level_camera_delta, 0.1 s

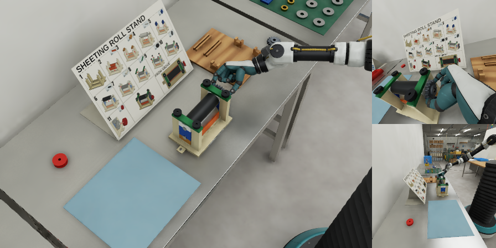R 115 1124 929, -55 52 -66, -77 -1 64, 30, tips 13 16 124, 15 76 125, 6 45 63, -10 43 56, -22 42 50. Base. Camera 1233, 0 82 57, 100 0 0

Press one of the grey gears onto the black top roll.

R498500497500500500485t502522496i503480496m500500500r500499500l500500500 B500500500
